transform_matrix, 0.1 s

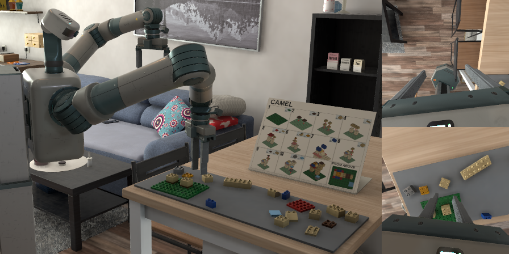R 490 -277 956, -1 0 -100, 11 -99 0, 46. L 518 268 1204, 0 0 -100, 58 -82 0, 128. Base. Camera -226 -1763 1546, 40 88 -26, 91 -41 1
right matrix: 0.993 0.114 -0.006 0.490 0.114 -0.993 0.000 -0.277 -0.006 -0.001 -1.000 0.956; gripper: 0.046
left matrix: 0.818 0.575 -0.004 0.518 0.575 -0.818 -0.002 0.268 -0.004 0.000 -1.000 1.204; gripper: 0.128
base: 0.000 0.000 0.000

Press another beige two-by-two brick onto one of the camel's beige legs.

right matrix: 0.998 -0.069 0.000 0.526 -0.069 -0.998 -0.003 -0.264 0.001 0.003 -1.000 0.941
left matrix: 0.818 0.575 -0.003 0.518 0.575 -0.818 -0.004 0.268 -0.005 0.002 -1.000 1.203
